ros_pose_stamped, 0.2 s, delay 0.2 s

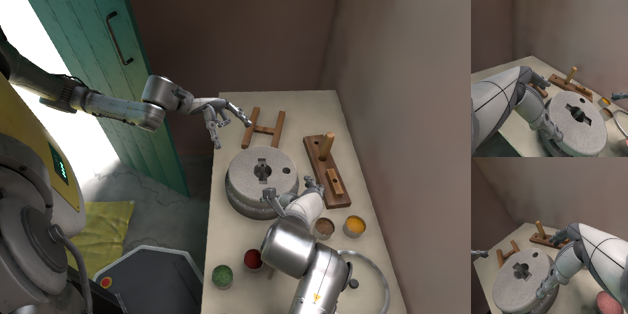R 510 -178 905, 16 75 -64, 96 -26 -6, 104, tips 9 -10 133, 26 112 135, 7 113 135, -11 44 71. L 516 58 905, 13 -75 -65, -98 -21 5, 104, tips 9 10 133, 25 -110 136, 7 -112 136, -11 -43 71. Base. Camera 209 -418 1504, 34 52 -78, 81 -58 -4
right_pose: {position: {x: 0.5099, y: -0.1779, z: 0.9054}, orientation: {x: -0.726, y: -0.543, z: -0.319, w: 0.278}}
right_gripper: {position: 0.1037}
right_thumb: {thumb_x: 0.0087, thumb_y: -0.0105, thumb_z: 0.1329}
right_index: {index_x: 0.0258, index_y: 0.1123, index_z: 0.1345}
right_middle: {middle_x: 0.0073, middle_y: 0.1129, middle_z: 0.1354}
right_ring: {ring_x: -0.0109, ring_y: 0.0436, ring_z: 0.0715}
left_pose: {position: {x: 0.5163, y: 0.0583, z: 0.9049}, orientation: {x: 0.712, y: -0.562, z: 0.311, w: 0.283}}
left_gripper: {position: 0.1037}
left_thumb: {thumb_x: 0.0088, thumb_y: 0.0097, thumb_z: 0.1329}
left_index: {index_x: 0.0252, index_y: -0.1103, index_z: 0.1355}
left_middle: {middle_x: 0.0069, middle_y: -0.1124, middle_z: 0.1358}
left_ring: {ring_x: -0.0109, ring_y: -0.0432, ring_z: 0.0710}
base: {forward: 0.0000, left: 0.0000, turn_left: 0.000}

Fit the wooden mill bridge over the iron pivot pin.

right_pose: {position: {x: 0.5098, y: -0.1779, z: 0.9056}, orientation: {x: -0.726, y: -0.543, z: -0.319, w: 0.278}}
right_thumb: {thumb_x: 0.0083, thumb_y: -0.0104, thumb_z: 0.1329}
right_index: {index_x: 0.0258, index_y: 0.1124, index_z: 0.1345}
right_middle: {middle_x: 0.0075, middle_y: 0.1134, middle_z: 0.1348}
right_ring: {ring_x: -0.0109, ring_y: 0.0437, ring_z: 0.0708}
left_pose: {position: {x: 0.5162, y: 0.0582, z: 0.9050}, orientation: {x: 0.712, y: -0.562, z: 0.312, w: 0.282}}
left_gripper: {position: 0.0730}
left_thumb: {thumb_x: 0.0087, thumb_y: 0.0097, thumb_z: 0.1328}
left_index: {index_x: 0.0169, index_y: -0.1127, index_z: 0.1339}
left_middle: {middle_x: 0.0061, middle_y: -0.0480, middle_z: 0.0896}
left_ring: {ring_x: -0.0109, ring_y: -0.0432, ring_z: 0.0713}
base: {forward: 0.0001, left: 0.0000, turn_left: 0.000}
